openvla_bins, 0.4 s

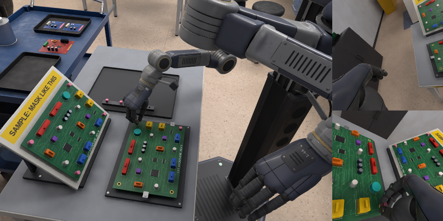R -108 34 961, -9 74 67, -69 44 -57, 2, tips 17 38 125, 24 56 125, 6 54 125, -10 43 56, -22 42 51. L 184 153 486, -4 71 70, 94 -21 26, 96, tips 15 12 123, 21 -106 124, 4 -106 125, -13 -107 122, -28 -104 102. Base. Camera 751, 4 -71 -70

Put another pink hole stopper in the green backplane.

128 129 129 127 140 141 1 128 128 128 128 128 128 128 128 128 128 128 128 128 128 128 128 128 128 128 128 128 255 128 128 128 128 128 128 128 128 128 128 128 128 128 128 128 128 128 128
